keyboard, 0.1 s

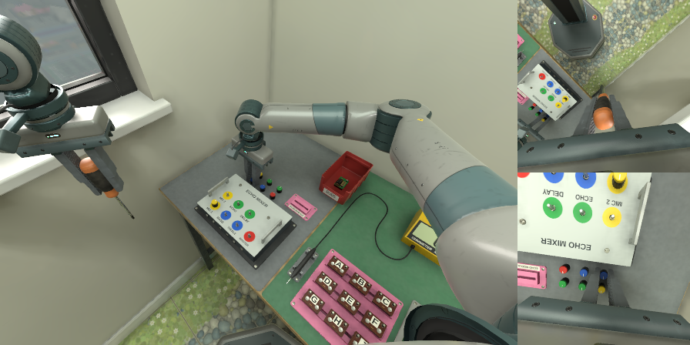R -19 612 497, 0 100 1, -73 0 69, 18. L -308 371 287, 0 100 1, -97 0 -23, 29. Base. Head -12 49. Camera 627, 0 75 66, 100 0 0

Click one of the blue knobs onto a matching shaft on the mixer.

R> r12 x18 L> x29
